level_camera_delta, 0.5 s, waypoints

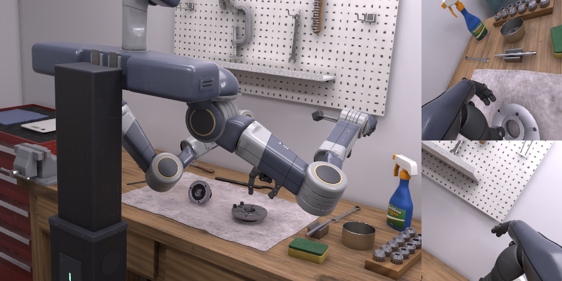R 447 397 1582, 18 79 59, 40 -60 69, 96, tips 15 -12 123, 23 106 124, 6 106 125, -10 39 70, -22 38 64. L 185 587 1605, -17 99 -3, -97 -17 -14, 50, tips 15 -14 125, 24 -79 125, 6 -80 125, -10 -40 66, -21 -39 60. Base. Camera 677, 1 26 97, 100 -4 0

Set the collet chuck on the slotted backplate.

R480510510496492499476t500517501i501482501m500484500r500501496l501501496 L490480515502496495501t499501499i500499500r500500500l500500500 B500500500
